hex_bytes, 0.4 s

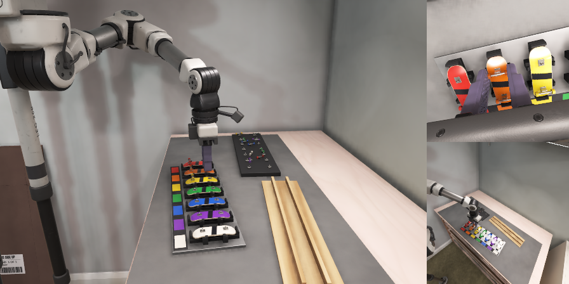R -24 326 796, 1 100 0, 14 0 -99, 24. Base. Camera 375, -1 31 95, 100 2 0

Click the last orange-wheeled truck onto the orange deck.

7FF801858800800800FEE800800800
